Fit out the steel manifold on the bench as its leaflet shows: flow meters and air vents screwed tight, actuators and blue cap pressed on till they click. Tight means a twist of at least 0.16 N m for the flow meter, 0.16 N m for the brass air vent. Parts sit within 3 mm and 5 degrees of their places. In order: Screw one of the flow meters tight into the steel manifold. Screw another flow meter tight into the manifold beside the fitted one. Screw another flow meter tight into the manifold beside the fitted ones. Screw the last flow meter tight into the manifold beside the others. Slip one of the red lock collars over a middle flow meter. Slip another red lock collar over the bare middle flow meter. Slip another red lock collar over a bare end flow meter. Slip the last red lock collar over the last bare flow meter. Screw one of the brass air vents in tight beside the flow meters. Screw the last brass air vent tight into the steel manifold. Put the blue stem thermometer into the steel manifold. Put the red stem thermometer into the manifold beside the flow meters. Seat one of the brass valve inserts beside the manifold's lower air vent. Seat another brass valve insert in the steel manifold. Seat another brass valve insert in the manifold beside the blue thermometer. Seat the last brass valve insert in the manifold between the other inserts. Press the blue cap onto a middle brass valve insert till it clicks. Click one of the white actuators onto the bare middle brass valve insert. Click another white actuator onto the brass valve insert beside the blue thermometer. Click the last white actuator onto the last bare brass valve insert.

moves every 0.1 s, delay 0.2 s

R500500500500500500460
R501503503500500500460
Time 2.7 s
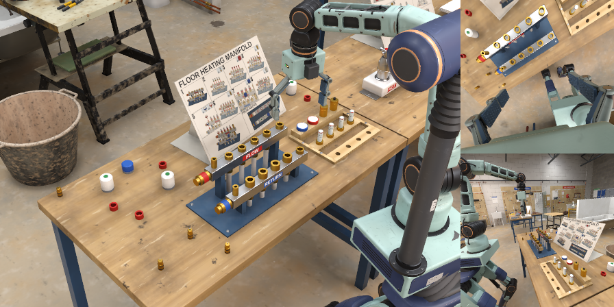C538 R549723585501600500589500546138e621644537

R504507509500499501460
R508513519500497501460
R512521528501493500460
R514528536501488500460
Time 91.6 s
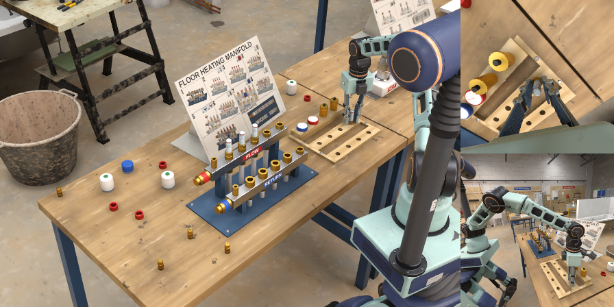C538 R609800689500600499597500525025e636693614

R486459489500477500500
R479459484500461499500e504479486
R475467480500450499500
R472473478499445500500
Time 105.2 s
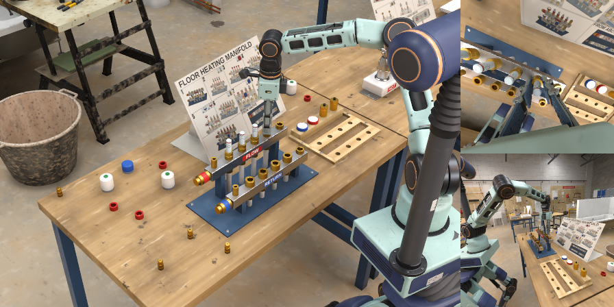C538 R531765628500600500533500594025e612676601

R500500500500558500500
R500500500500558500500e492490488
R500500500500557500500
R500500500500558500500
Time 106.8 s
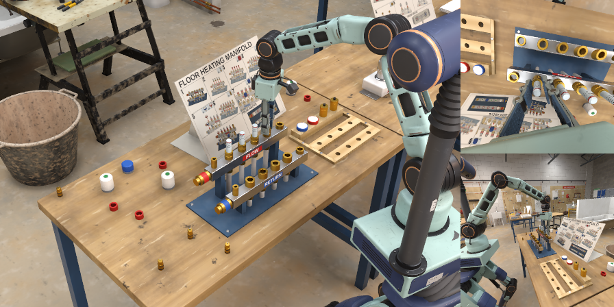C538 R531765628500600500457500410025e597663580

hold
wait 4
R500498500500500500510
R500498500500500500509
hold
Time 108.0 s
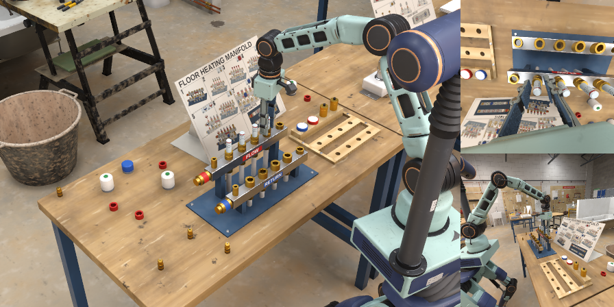C538 R531765628500600500457500410034e596662580

R501500500500453500500
R500500500500445500500
R500501500500443500500
R500501500500442500500
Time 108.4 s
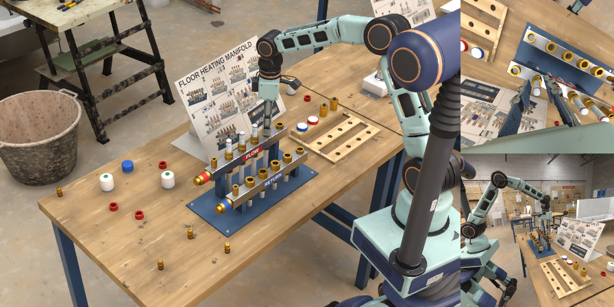C538 R531765628500600500512500401034e598663582

R500500500500443500500
R499499501500442500500
R500500500500442500500e509507514
R500501500500442500500
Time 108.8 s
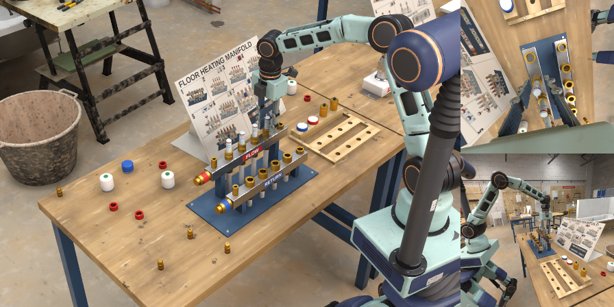C538 R530765628500600500584500446034e602665586

R500500500500443500500
R500500500500442500500e509509514
R500500500500442500500
R500500500500443500500
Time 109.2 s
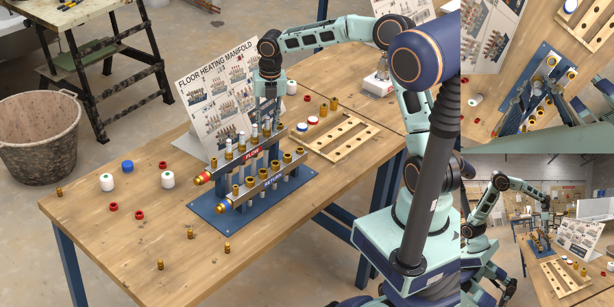C538 R530765628500600500595500530034e606668592

R500500500500443500500e509511515
R500501500500443500500
R500501500500443500500
R500500499500442500500e508514514
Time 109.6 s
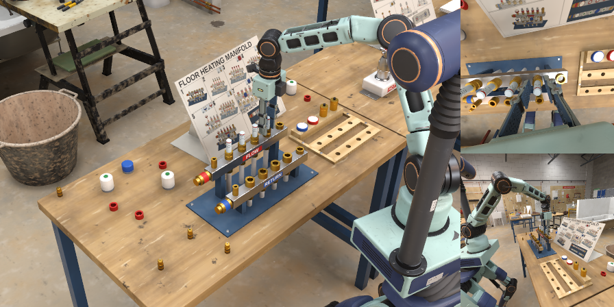C538 R530765628500600499538501593034e610673598

R500500500500443500500
R500500501500442500500
R500500500501443500500e507515514
R500500500501442500500
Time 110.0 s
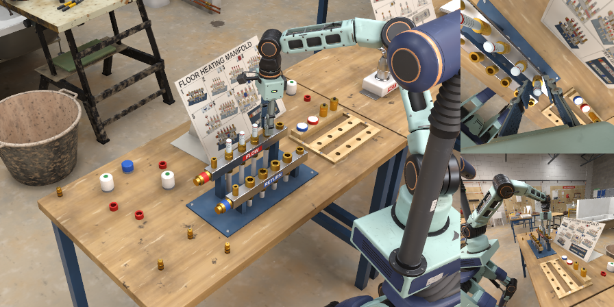C538 R530765628500600499453501588034e613678604

R500501500500442500500
R499501500500442500500e505517512
R500500500500443500500
R501500500500443500500
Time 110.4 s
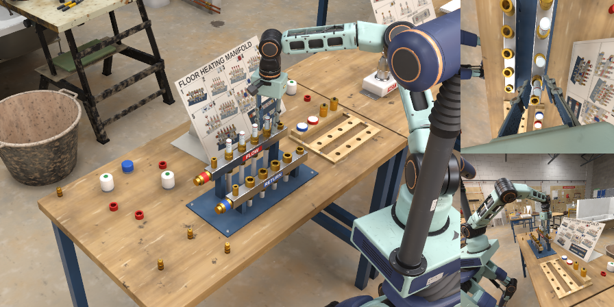C538 R530765628501600500402501519034e615686610

R500500499500442500500e503516510
R500501499500442500500e503522512
R500501501500442500500e502523512
R500500501500450500500
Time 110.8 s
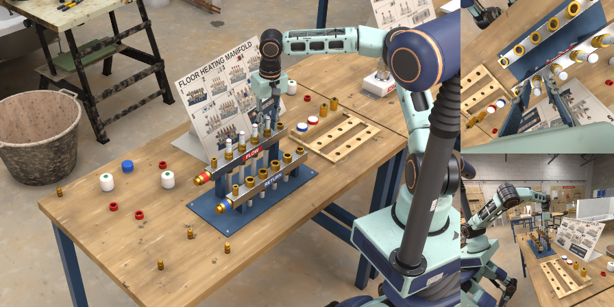C538 R530765628500600500422500437034e617693614

R500500500500461500500e500513506
R500500499500475500466e500517507
R500501500500489500500
hold
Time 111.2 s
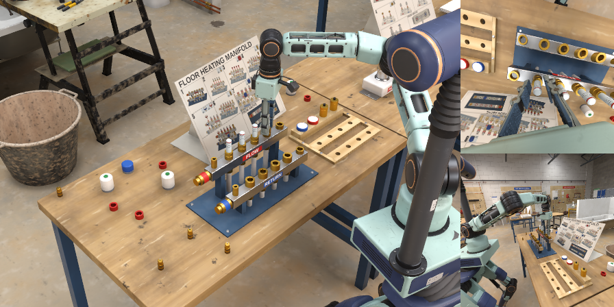C538 R530765628500600500479500402034e617701618

hold
hold
hold
R500500500500507500500
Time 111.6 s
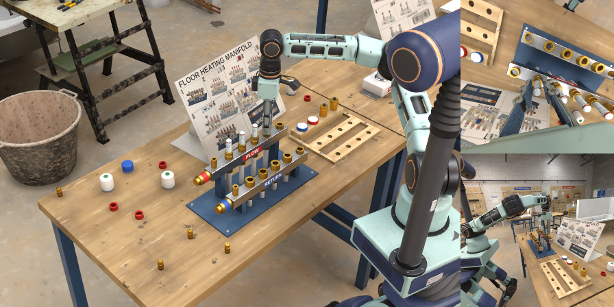C538 R530765628500600500485500401025e617701618

R500500500500519500500e500497499
R500500500500533500500
R500500500500546500500e500490496
R500500500500555500500
